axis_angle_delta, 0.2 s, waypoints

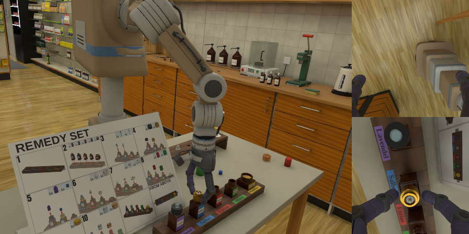R 53 -646 90, 0 0 -100, -4 100 0, 33, tips 0 -25 146, 0 24 147. L 344 322 418, 0 0 -100, 0 -100 0, 126, tips 0 75 146, 0 -74 147. Base. Camera -344 -1199 547, 46 82 -33, 88 -47 6

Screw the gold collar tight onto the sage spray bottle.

right position: 0.0 0.0 0.0; rotation: -0.01 0.00 1.00 26.9; gripper: 3.3; thumb: 0.0 0.1 0.0; index: 0.0 0.0 0.0
left position: 0.0 0.0 0.0
base: 0.0 0.0 0.0
